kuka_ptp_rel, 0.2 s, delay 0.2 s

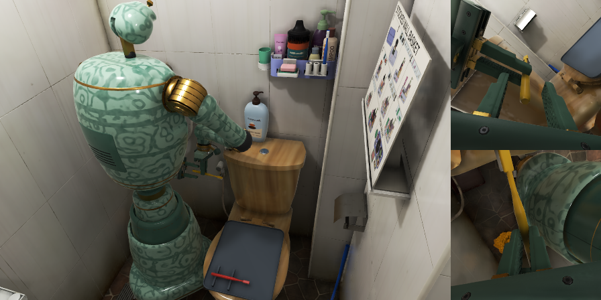R joints 42 20 -86 91 81 -100 4, 271 -72 220, -26 -5 -97, -95 -15 26, 11. L joints 2 -4 -8 46 127 -90 5, 260 -30 213, 17 -99 0, -49 -8 -87, 45. Torso joints 324. Base. Camera -608 -885 1228, 64 49 -60, 56 -83 -7

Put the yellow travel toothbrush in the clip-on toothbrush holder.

R: GRIP(0.0)
L: PTP_REL {A1 -0.06, A2 0.10, A3 0.33, A4 -0.13, A5 0.27, A6 -0.02, A7 -0.25}
L: GRIP(23.8)
